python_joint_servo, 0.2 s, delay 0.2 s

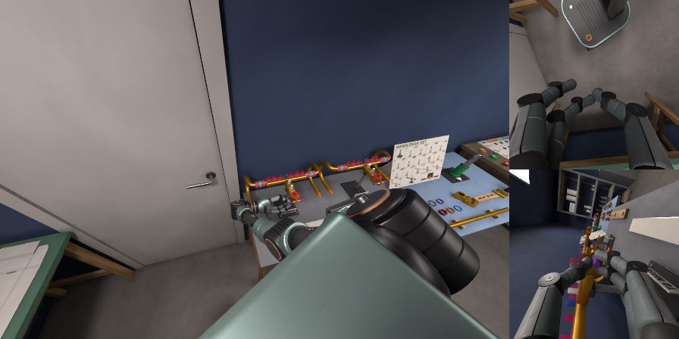R joints 20 -1 39 -73 -111 -70, 364 -438 988, -44 -90 -7, -20 17 -96, 1, tips 0 -10 145, 12 9 147, -12 8 146. L joints -42 14 128 12 -87 -27, 193 268 943, -2 -2 -100, -81 58 0, 8, tips 0 6 144, 12 -33 146, -12 -5 145. Torso joints 932. Base. Head -38 47. Camera 115 -49 1693, 54 -42 -73, -61 -79 0
right.servo_j([0.355, -0.015, 0.683, -1.274, -1.934, -1.225])
right.gripper.move(0.001)
right.move_thumb(0.000, -0.010, 0.145)
right.move_index(0.012, 0.009, 0.147)
right.move_middle(-0.012, 0.008, 0.146)
left.servo_j([-0.726, 0.242, 2.242, 0.204, -1.515, -0.473])
left.gripper.move(0.008)
left.move_thumb(0.000, 0.006, 0.144)
left.move_index(0.012, -0.033, 0.146)
left.move_middle(-0.012, -0.005, 0.145)
torso.move(0.932)
base.move(0.000, 0.000, 0.000)
head.move(-0.658, 0.822)

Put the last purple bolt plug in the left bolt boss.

right.servo_j([0.335, -0.002, 0.714, -1.271, -1.927, -1.241])
right.gripper.move(0.000)
right.move_thumb(0.000, -0.006, 0.144)
right.move_index(0.012, 0.007, 0.146)
right.move_middle(-0.012, 0.005, 0.145)
left.gripper.move(0.007)
left.move_thumb(0.000, 0.005, 0.144)
left.move_middle(-0.012, -0.004, 0.145)
